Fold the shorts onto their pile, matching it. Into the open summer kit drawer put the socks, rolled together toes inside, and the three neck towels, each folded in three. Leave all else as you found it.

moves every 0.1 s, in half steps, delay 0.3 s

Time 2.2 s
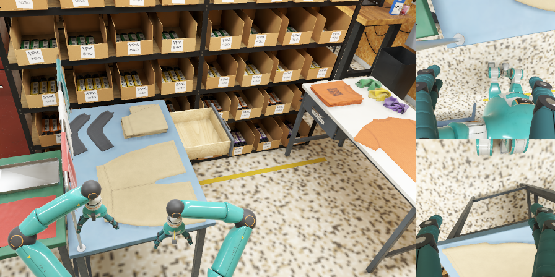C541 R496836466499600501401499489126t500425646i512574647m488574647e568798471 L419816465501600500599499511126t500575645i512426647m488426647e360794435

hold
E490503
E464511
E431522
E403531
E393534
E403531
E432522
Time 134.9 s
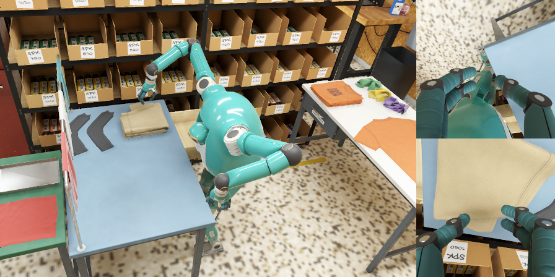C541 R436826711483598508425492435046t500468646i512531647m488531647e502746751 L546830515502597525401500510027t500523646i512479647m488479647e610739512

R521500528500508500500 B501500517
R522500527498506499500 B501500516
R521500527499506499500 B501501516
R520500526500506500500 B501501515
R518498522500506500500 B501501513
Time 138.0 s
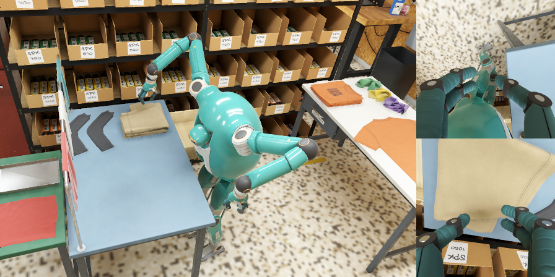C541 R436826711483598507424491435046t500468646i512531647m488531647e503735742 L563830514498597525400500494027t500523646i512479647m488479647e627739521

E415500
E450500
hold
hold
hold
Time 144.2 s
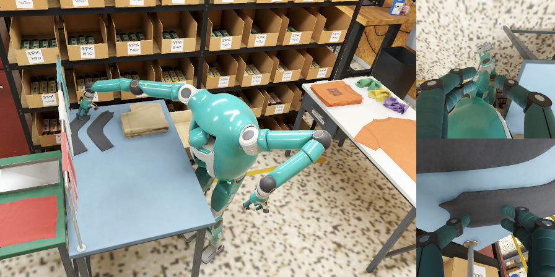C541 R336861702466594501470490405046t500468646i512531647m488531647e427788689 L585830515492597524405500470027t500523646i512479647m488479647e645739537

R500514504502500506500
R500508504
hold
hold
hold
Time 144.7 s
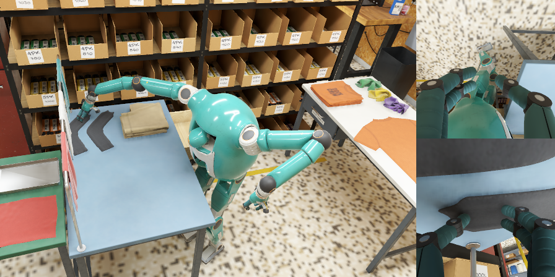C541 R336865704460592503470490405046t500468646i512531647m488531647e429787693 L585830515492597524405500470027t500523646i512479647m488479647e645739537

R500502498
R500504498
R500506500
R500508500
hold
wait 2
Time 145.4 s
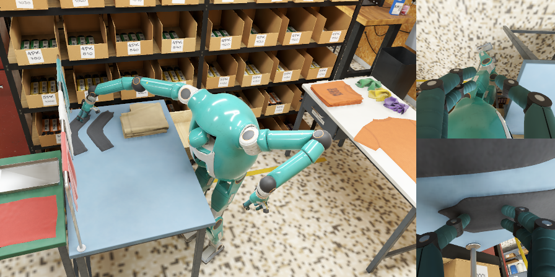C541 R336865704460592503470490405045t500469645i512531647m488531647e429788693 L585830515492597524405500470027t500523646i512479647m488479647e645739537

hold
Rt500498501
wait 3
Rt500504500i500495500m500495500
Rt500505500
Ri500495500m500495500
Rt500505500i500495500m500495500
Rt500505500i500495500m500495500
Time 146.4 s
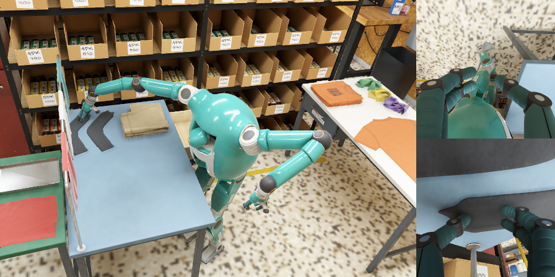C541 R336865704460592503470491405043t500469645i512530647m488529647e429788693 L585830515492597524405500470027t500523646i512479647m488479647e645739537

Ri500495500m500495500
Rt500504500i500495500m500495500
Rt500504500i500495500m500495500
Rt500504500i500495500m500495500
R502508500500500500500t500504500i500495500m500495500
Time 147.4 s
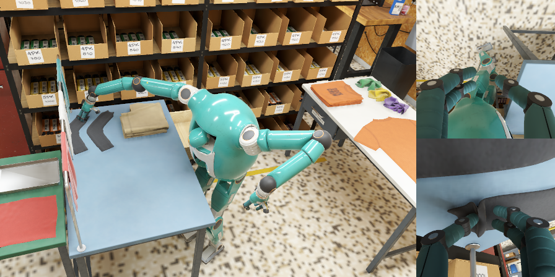C541 R336865703460592502470489405018t500482645i512518646m488515647e429788693 L585830515492597524405500470027t500523646i512479647m488479647e645739537

Rt500504500m500495500
Rt500504501i500496501m500495500
R500506502t500504501m500495500
Rt500505500i500496501m500495500
Rt500506500i500501500m500494500
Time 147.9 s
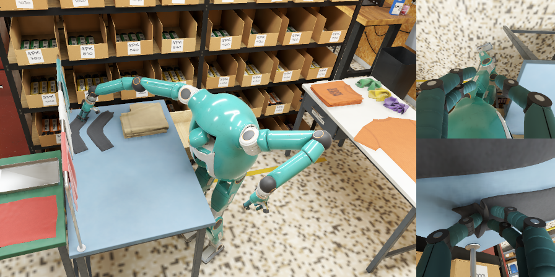C541 R336865703460592502470489405007t500487645i512515646m488508647e429788693 L585830515492597524405500470027t500523646i512479647m488479647e645739537

Rt500506500
Rt500506500
Rt500503498i500499500
R502508500t500512494i500491498m500488495
Rt500521488i500484494m500481490
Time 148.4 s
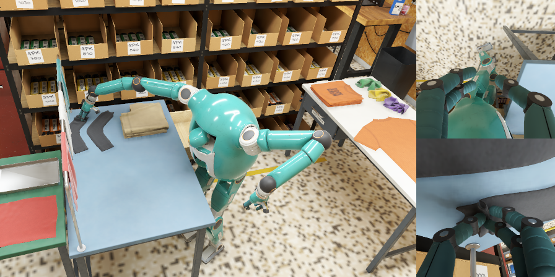C541 R336865704460592502470489405000t500493647i512514646m488504648e429788693 L585830515492597524405500470027t500523646i512479647m488479647e645739537

Rt500527483i500479491m500476486
Rt500523485m500480488
hold
hold
Rm500482489
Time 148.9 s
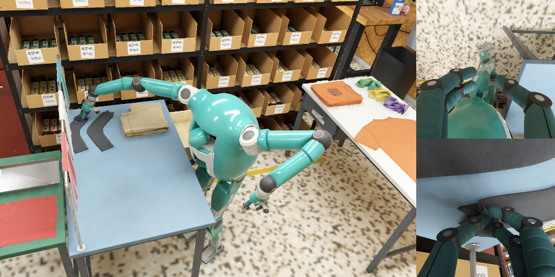C541 R336865703460592502470489405000t500498644i512511645m488499646e429788693 L585830515492597524405500470027t500523646i512479647m488479647e645739537

hold
hold
hold
R502508502
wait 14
R502496502
R504492502
R504488500
R504484500
R508480500500498498500
R512480499500498494500
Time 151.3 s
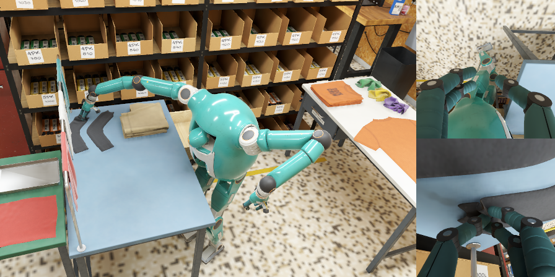C541 R336864704460592503470490405000t500498644i512511645m488498646e430785695 L585830515492597524405500470027t500523646i512479647m488479647e645739537

R516480501500500494500
R516480501500500494500
R516480501500500494500
R516480499498500494500
R516480499498500494500
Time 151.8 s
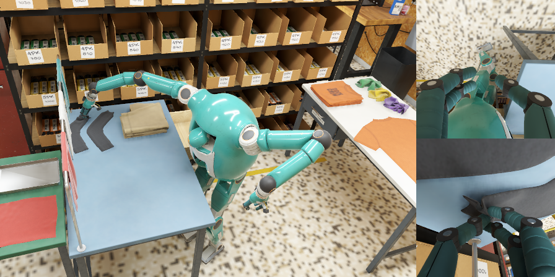C541 R339859703463593502470491405000t500499644i512511645m488498646e431780698 L585830515492597524405500470027t500523646i512479647m488479647e645739537

R516480501500498494500
R510488499
R504496500500500498500
R500502500
hold
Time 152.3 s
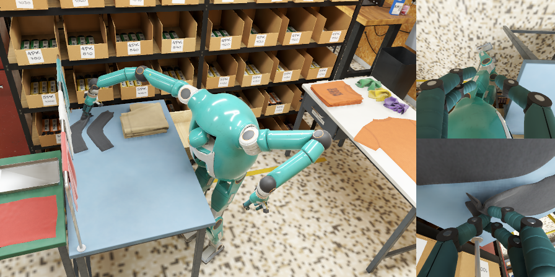C541 R343854704468595501471491405000t500499644i512511645m488498646e433775702 L585830515492597524405500470027t500523646i512479647m488479647e645739537

hold
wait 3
R502498498
R508484496498500498500
R515468491496500496500
R519460489496500494500
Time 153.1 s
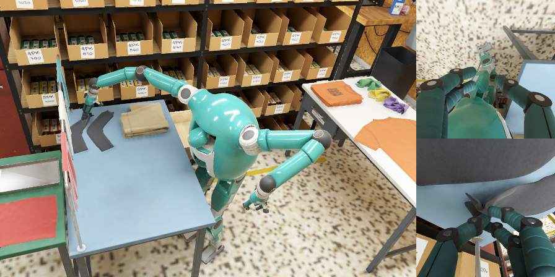C541 R344854703468595501471491405000t500499644i512511645m488498646e433774702 L585830515492597524405500470027t500523646i512479647m488479647e645739537

R519460489496500494500
R519462489494498494500
R519462489494498494500
R519462489496500494500
R521462489496500494500
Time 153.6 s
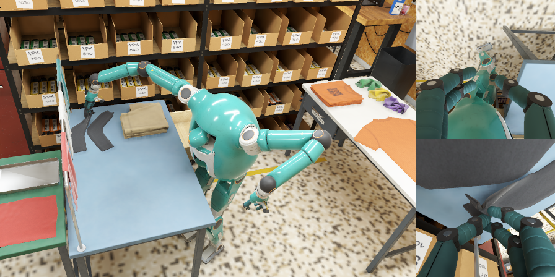C541 R348844700472596497471489405000t500499644i512511645m488498646e436767706 L585830515492597524405500470027t500523646i512479647m488479647e645739537

R528470494494500492500
R532478500494498492500
R538486504493498490500
R542490505493498490500
R543492507493498490500
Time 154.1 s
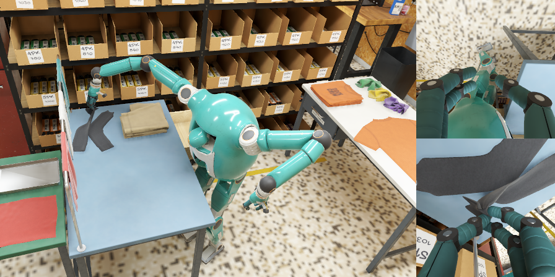C541 R355835698478597492471486406000t500499644i512511645m488498646e441760709 L585830515492597524405500470027t500523646i512479647m488479647e645739537

R541494510493500490500
R529510516498500492500
R517526523502498494500
R512534527504498494500
R512534527504500492500
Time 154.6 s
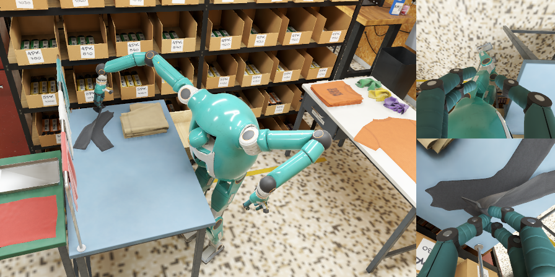C541 R366834701485598487470483406000t500499644i512511645m488498646e445754713 L585830515492597524405500470027t500523646i512479647m488479647e645739537

R512534527506500494500
R512534527506500494500
R508534528506500496500
R505536524506500498500
R503538524506500498500
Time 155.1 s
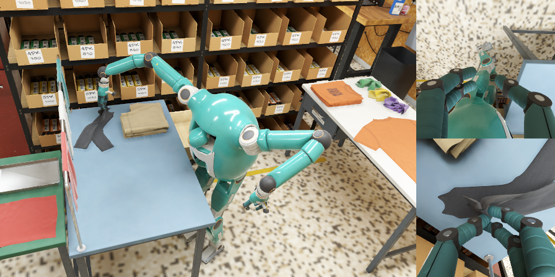C541 R369842707491599491470489405000t500499644i512511645m488498646e444757712 L585830515492597524405500470027t500523646i512479647m488479647e645739537

R503540524506500498500
R503540524506500500500
R503536522506500500500
R501520512
R500506504502500500500
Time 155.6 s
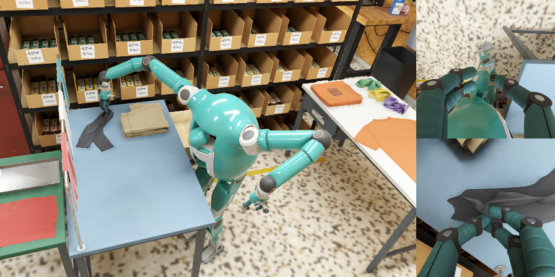C541 R370854715494600496470495405000t500499644i512511645m488498646e441763711 L585830515492597524405500470027t500523646i512479647m488479647e645739537

hold
hold
R500500500
hold
hold
hold
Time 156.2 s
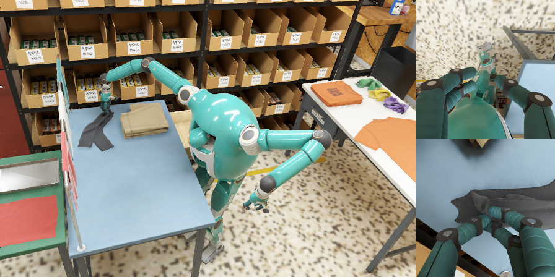C541 R371856716494600498470496405000t500499644i512511645m488498646e441765711 L585830515492597524405500470027t500523646i512479647m488479647e645739537

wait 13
R497480490498498506500
R497458480497498510500
R497446476495498514500
R496448474495496514500
R494450474495496514500
R494450474495496514500
R494450472497496512500
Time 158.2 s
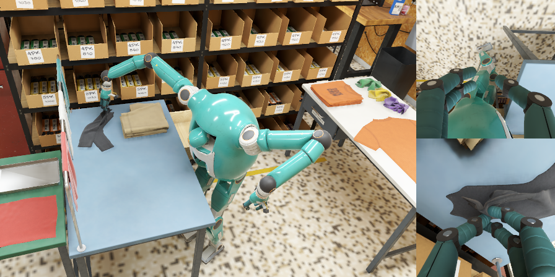C541 R370846712485599495473491404000t500499644i512511645m488498646e446756714 L585830515492597524405500470027t500523646i512479647m488479647e645739537

R494452470497494512500
R494454468499492510500
R494456466499492510500e519484509
R496458464499490510500
R494456464499490512500
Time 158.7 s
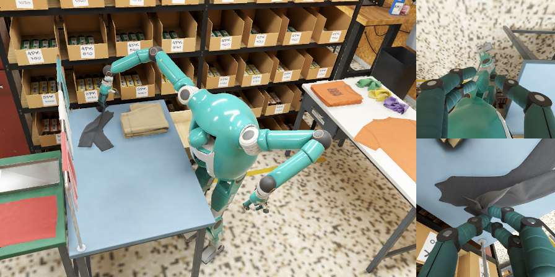C541 R368833704473596491479485403000t500499644i512511645m488498646e451747715 L585830515492597524405500470027t500523646i512479647m488479647e645739537

R496456466501492510500
R494456466501492510500
R494456464499490510500
R496456464499490510500
R498456464499490510500
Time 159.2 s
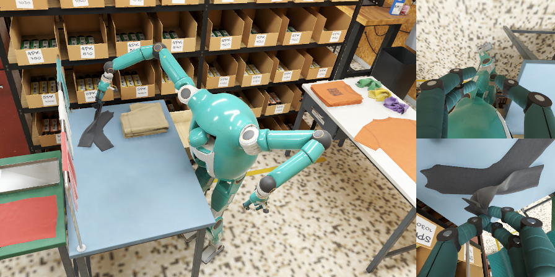C541 R366821694465593489489484402000t500499644i512511645m488498646e456743717 L585830515492597524405500470027t500523646i512479647m488479647e645739537

R500460462501488510500
R502460462500488508500
R506462460500486506500
R507462457500486506500t500521486
R507464457500486506500
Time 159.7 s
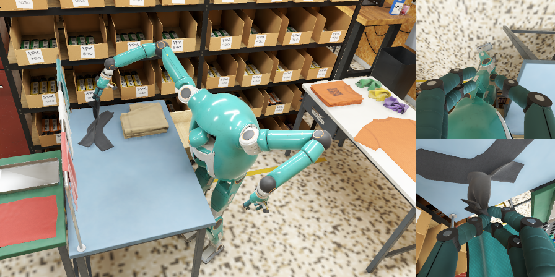C541 R365811685458590485499483401000t500499644i512511645m488498646e458740717 L585830515492597524405500470027t500523646i512479647m488479647e645739537

R508462459500486506500
R506462460500484506500
R505462458500484506500
R507464457500486506500
R508462459500486506500
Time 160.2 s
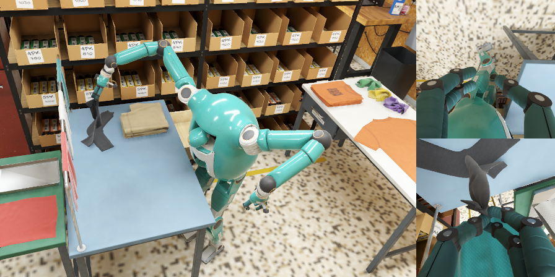C541 R367799673455587479515484402000t500499644i512511645m488498646e460739717 L585830515492597524405500470027t500523646i512479647m488479647e645739537

R508462459500486506500
R510464459500484506500
R516466461500484506500
R522464463500484506500
R528464466500482504500
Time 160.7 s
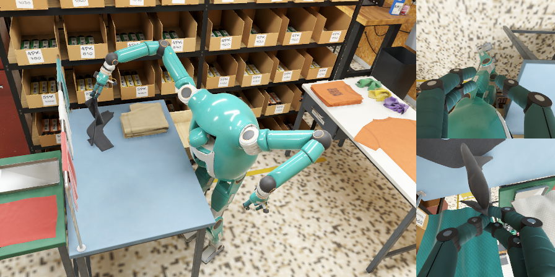C541 R370789662454585474529486405000t500499644i512511645m488498646e460739717 L585830515492597524405500470027t500523646i512479647m488479647e645739537

R530466468500480504500
R532466468500480504500
R532466468502482504500
R530466468502482504500
R530468466500480504500
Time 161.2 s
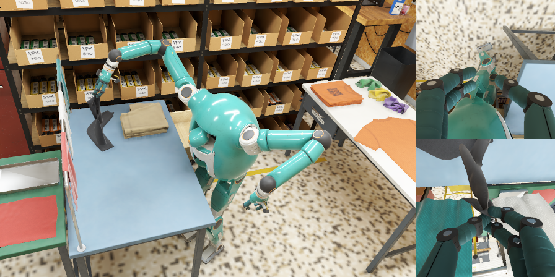C541 R377780652455583466545488411000t500499644i512511645m488498646e462738718 L585830515492597524405500470027t500523646i512479647m488479647e645739537

R528470470500482504500
R519480481500490502500
R506492494500496500500
hold
hold
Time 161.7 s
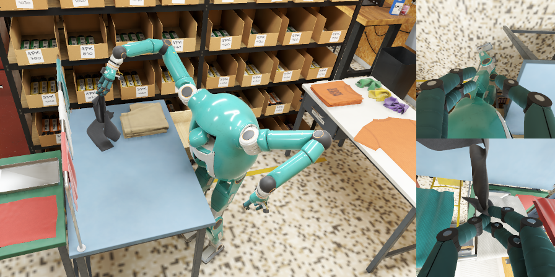C541 R384772644457581461558491419000t500499644i512511645m488498646e462738718 L585830515492597524405500470027t500523646i512479647m488479647e645739537

R500500500
hold
hold
hold
hold
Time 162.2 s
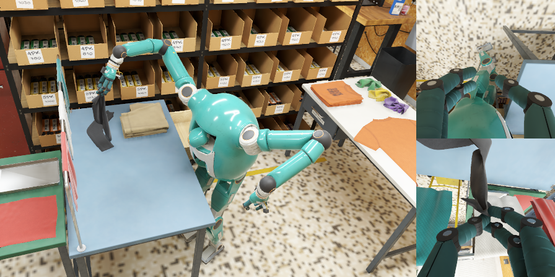C541 R384772644458582461558491419000t500499644i512511645m488498646e462738718 L585830515492597524405500470027t500523646i512479647m488479647e645739537

hold
hold
hold
hold
hold
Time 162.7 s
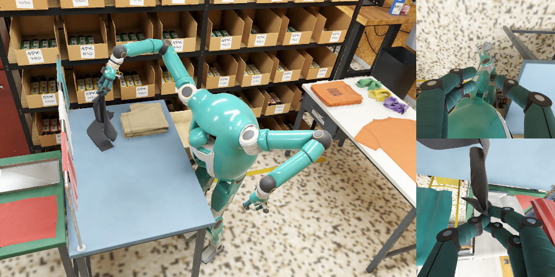C541 R384772644458582461558491419000t500499644i512511645m488498646e462738718 L585830515492597524405500470027t500523646i512479647m488479647e645739537

hold
hold
hold
hold
hold
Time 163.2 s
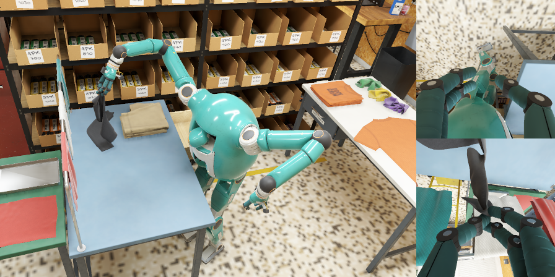C541 R384772644458582461558491419000t500499644i512511645m488498646e462738718 L585830515492597524405500470027t500523646i512479647m488479647e645739537

hold
hold
hold
hold
hold
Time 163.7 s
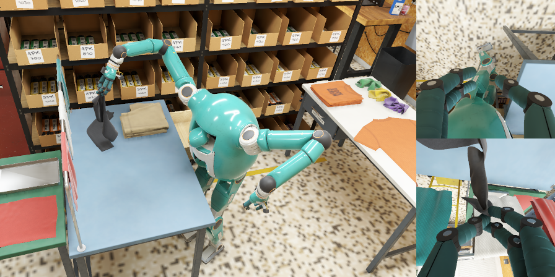C541 R384772644458582461558491419000t500499644i512511645m488498646e462738718 L585830515492597524405500470027t500523646i512479647m488479647e645739537

hold
hold
hold
hold
hold
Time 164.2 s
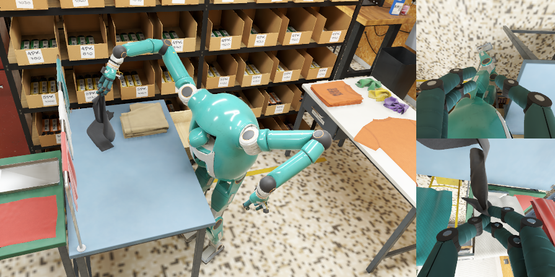C541 R384772644458582461558491419000t500499644i512511645m488498646e462738718 L585830515492597524405500470027t500523646i512479647m488479647e645739537

hold
hold
hold
hold
hold
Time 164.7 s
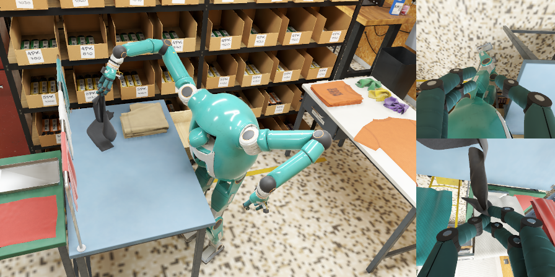C541 R384772644458582461558491419000t500499644i512511645m488498646e462738718 L585830515492597524405500470027t500523646i512479647m488479647e645739537

hold
hold
hold
hold
hold
